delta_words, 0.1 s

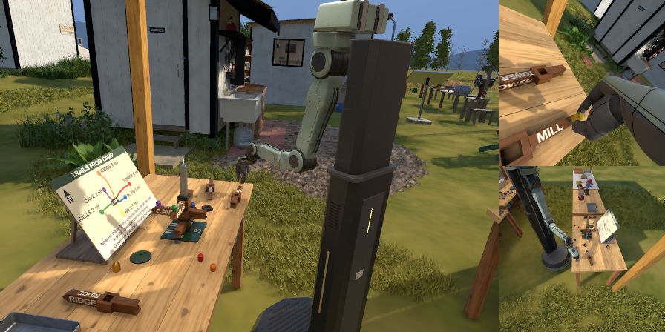R -15 663 1662, -1 100 3, -47 -3 88, 7, tips 21 38 148, 22 73 150, 8 54 76, -14 51 68. Base. Camera 740, 2 33 94, 100 -5 0

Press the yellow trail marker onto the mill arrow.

R right 8 up 8 away 1 tipaway 0 close 7t503517495i502484494m500499501r500500500 B500500500
